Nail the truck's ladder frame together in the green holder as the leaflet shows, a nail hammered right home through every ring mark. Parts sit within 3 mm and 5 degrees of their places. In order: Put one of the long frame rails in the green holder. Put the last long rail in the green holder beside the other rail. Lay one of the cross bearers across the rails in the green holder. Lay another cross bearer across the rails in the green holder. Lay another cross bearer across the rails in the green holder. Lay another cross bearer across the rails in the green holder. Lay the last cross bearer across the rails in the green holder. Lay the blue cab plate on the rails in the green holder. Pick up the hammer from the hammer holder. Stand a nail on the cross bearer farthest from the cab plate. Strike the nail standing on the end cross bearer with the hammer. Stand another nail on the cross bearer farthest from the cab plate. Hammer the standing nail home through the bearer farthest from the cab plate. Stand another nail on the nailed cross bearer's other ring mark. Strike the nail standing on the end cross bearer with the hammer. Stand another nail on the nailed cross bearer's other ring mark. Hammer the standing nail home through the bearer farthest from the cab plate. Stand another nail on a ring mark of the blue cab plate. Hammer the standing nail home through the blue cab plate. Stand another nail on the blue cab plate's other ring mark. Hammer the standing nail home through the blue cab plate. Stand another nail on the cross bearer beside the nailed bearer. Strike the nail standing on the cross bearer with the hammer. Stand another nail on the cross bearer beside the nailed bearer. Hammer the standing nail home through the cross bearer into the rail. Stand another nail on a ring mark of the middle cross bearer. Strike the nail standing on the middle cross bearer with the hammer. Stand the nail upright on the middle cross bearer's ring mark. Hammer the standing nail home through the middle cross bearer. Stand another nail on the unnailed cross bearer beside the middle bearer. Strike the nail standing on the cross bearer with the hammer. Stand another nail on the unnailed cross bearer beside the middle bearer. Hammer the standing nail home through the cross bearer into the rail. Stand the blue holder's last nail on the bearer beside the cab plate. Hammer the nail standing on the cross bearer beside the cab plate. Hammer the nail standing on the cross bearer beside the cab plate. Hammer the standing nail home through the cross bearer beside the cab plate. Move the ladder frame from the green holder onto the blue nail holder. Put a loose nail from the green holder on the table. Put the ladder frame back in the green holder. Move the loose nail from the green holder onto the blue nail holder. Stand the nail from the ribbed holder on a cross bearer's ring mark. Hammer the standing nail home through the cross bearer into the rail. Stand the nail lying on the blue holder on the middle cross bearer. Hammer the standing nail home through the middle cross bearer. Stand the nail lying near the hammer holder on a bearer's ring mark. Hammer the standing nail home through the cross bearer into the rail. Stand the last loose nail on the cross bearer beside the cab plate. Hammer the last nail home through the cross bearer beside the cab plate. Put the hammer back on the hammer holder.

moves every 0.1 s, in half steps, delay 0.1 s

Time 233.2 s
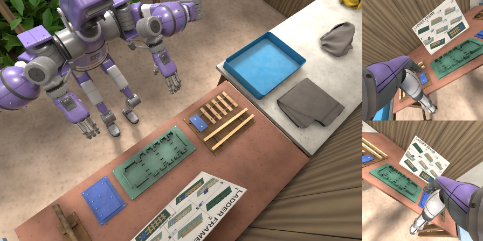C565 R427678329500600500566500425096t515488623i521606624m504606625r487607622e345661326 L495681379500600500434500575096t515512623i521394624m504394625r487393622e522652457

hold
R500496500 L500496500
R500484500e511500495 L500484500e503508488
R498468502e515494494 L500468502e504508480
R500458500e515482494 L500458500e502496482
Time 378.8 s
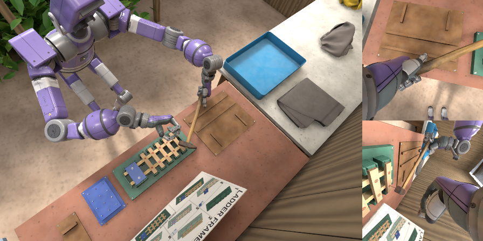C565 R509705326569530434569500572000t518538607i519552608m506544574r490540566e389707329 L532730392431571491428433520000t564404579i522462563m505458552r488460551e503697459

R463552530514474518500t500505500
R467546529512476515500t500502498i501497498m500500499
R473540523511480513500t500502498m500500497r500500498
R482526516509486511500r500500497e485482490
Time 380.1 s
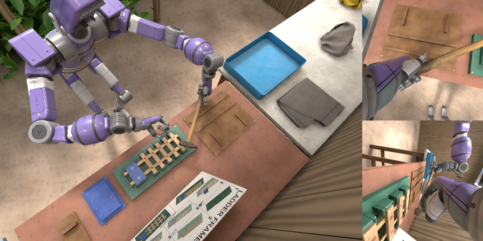C565 R501718334575547453553500585000t517540606i519551608m506544568r490541561e381702325 L532724392431572491428433519000t564404579i522462563m505458553r488460550e503694458

L504450498491498491500
L504460500484496480500
L500466502482494466500
L492470503481492454500e507512569
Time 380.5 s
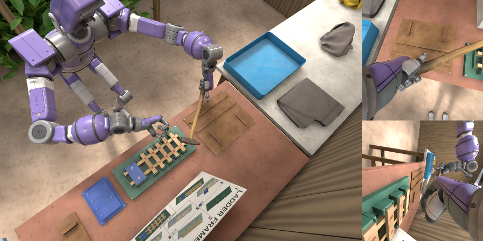C565 R501718334575547453553500585000t517539606i519551608m506544568r490541561e381702325 L533715391443580485419446521000t564404579i522462563m505458553r488460550e504693463

L487472505482490448500e505508569
L485474504483490450500
L486474502484490448500
L484474502484490448500
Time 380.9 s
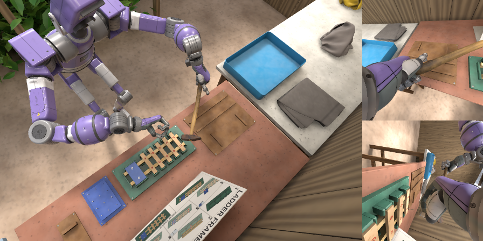C565 R501718334575547453553500585000t517539606i519551608m506544568r490541561e381702325 L532710392480594474403484518000t564404579i522462563m505458553r488460550e504695476

L484474502483490450500
L486476502482492448500
L486478502484492448500
L486480502483490450500
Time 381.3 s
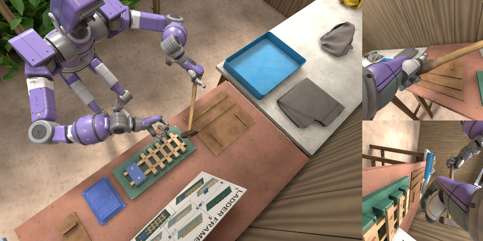C565 R501718334575547453553500585000t517539606i519551608m506544568r490541561e381702325 L530705392520592465404525511000t564404579i522463563m505458553r488460551e503697481

L486478502484488448500e497508510
L488480503484490448500r500499498e496510504
L488480501483492450500
L488484501485492456500
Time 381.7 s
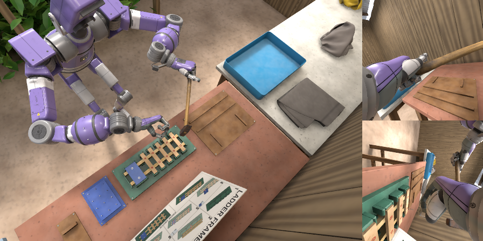C565 R501718334575547453553500585000t517539606i519551608m506544568r490541561e381702325 L529700392555573460420560500000t565404579i522463563m505458553r488460551e503700482

L490486501488492464500
L494466495481494476500
L499358476443494492500e509476451
L498280462417498503500e515452419
